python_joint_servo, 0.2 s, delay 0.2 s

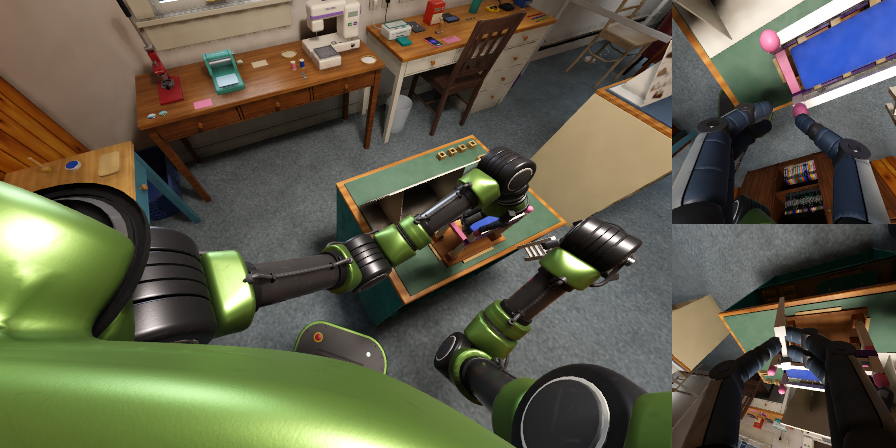R joints 25 9 131 -20 -84 -151, 503 -456 274, 34 -14 -93, -48 82 -30, 2, tips 0 -10 145, 12 8 146, -12 9 146. L joints -45 43 77 20 -88 151, 516 -265 251, -2 5 -100, 19 -98 -5, 25, tips 0 21 146, 12 -21 147, -12 -21 147. Torso joints 627. Base. Camera 97 17 835, 47 15 -87, 30 -96 0
right.servo_j([0.431, 0.150, 2.293, -0.353, -1.463, -2.633])
right.gripper.move(0.002)
right.move_thumb(0.000, -0.010, 0.145)
right.move_index(0.012, 0.008, 0.146)
right.move_middle(-0.012, 0.009, 0.146)
left.servo_j([-0.790, 0.756, 1.335, 0.342, -1.533, 2.643])
left.gripper.move(0.025)
left.move_thumb(0.000, 0.021, 0.146)
left.move_index(0.012, -0.021, 0.147)
left.move_middle(-0.012, -0.021, 0.147)
torso.move(0.627)
base.move(0.000, 0.000, 0.000)

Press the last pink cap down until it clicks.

right.servo_j([0.430, 0.153, 2.288, -0.354, -1.461, -2.633])
right.gripper.move(0.000)
right.move_thumb(0.000, -0.002, 0.142)
right.move_index(0.012, 0.001, 0.143)
right.move_middle(-0.012, 0.003, 0.144)
left.servo_j([-0.788, 0.738, 1.314, 0.341, -1.504, 2.630])
left.move_thumb(0.000, 0.022, 0.146)
